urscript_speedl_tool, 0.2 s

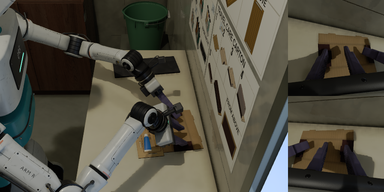R 142 819 743, 52 76 38, 13 37 -92, 45. L 128 821 862, 63 73 -27, 13 -44 -89, 45. Base. Camera 853, 1 65 76, 100 -1 0

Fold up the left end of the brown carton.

speedl(in_tool([0.033, 0.050, -0.036, -0.53, -0.01, -0.38]), a=5) # right
rq_move(166) # right
speedl(in_tool([0.000, 0.000, 0.000, 0.00, 0.00, 0.00]), a=5) # left
rq_move(165) # left
set_base([0.000, 0.000, 0.00])
